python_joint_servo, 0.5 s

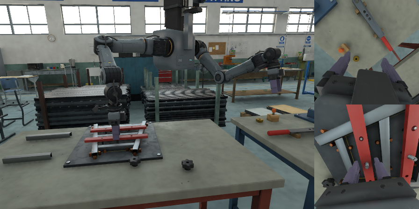R joints 82 113 -112 95 -61 0 22, 154 -677 48, 0 0 -100, -76 65 0, 45. L joints 44 -11 -10 75 -2 -106 17, 658 76 208, 24 -7 -97, -1 -100 7, 94. Torso joints 489. Base. Camera 858 -1142 409, -66 71 -25, 74 68 -2
right.servo_j([1.439, 1.979, -1.958, 1.664, -1.064, 0.008, 0.377])
right.gripper.move(0.045)
left.servo_j([0.771, -0.197, -0.171, 1.312, -0.041, -1.855, 0.295])
left.gripper.move(0.094)
torso.move(0.489)
base.move(0.000, 0.000, 0.000)

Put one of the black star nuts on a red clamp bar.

right.servo_j([1.393, 1.801, -1.780, 1.508, -1.192, 0.065, 0.082])
left.servo_j([0.772, -0.197, -0.170, 1.312, -0.041, -1.856, 0.295])
